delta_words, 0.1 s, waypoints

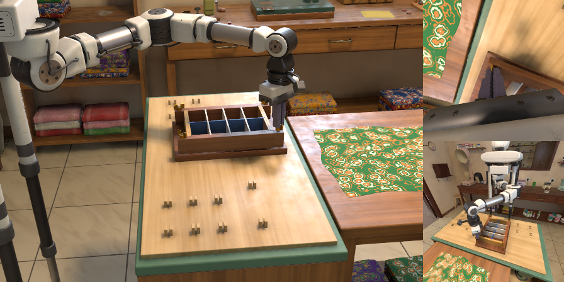R 166 640 1318, 0 100 0, -75 0 -66, 3. Base. Camera 743, -1 46 89, 100 2 0

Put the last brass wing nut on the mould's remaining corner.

R down 1 cw 30 close 3 B500500500
